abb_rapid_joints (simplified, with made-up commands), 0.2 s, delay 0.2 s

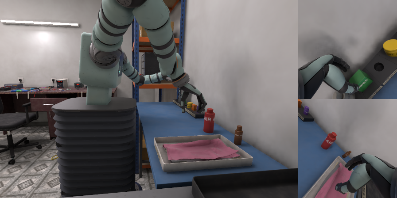R joints 110 94 -126 141 51 -57 107, 402 -288 151, 0 0 -100, 100 1 0, 49, tips 12 9 104, 18 70 105, 4 70 105. L joints 34 49 -9 89 68 -86 41, 582 383 108, 0 0 -100, -100 -1 0, 46, tips 12 -10 105, 17 -69 105, 3 -69 105. Torso joints 241. Base. Camera 187 -861 308, 8 98 -19, 100 -8 1
T_ROB_R: MoveAbsJ [109.9,94.5,-125.6,140.6,51.5,-57.5,106.6], v10, fine, tool0;
T_ROB_R: g_MoveTo 49.0;
T_ROB_R: Set_thumb [12.3,8.6,104.4];
T_ROB_R: Set_index [17.8,70.2,105.4];
T_ROB_R: Set_middle [3.6,70.3,105.2];
T_ROB_L: MoveAbsJ [34.4,49.4,-9.0,89.0,67.6,-85.8,41.2], v10, fine, tool0;
T_ROB_L: g_MoveTo 46.4;
T_ROB_L: Set_thumb [12.4,-9.7,104.6];
T_ROB_L: Set_index [17.4,-68.7,105.4];
T_ROB_L: Set_middle [3.1,-68.7,105.2];
Set_torso [240.7];
Set_base [0.0,0.0,0.0];

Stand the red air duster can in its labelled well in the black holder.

T_ROB_R: g_MoveTo 49.1;
T_ROB_R: Set_thumb [12.4,9.1,104.4];
T_ROB_R: Set_index [17.7,70.4,105.4];
T_ROB_R: Set_middle [3.6,70.5,105.2];
T_ROB_L: MoveAbsJ [35.3,49.1,-10.6,93.5,69.3,-89.1,43.9], v150, fine, tool0;
T_ROB_L: g_MoveTo 47.6;
T_ROB_L: Set_thumb [12.4,-8.7,104.5];
T_ROB_L: Set_index [17.4,-69.0,105.4];
T_ROB_L: Set_middle [3.1,-69.8,105.2];
Set_base [0.0,0.1,0.0];
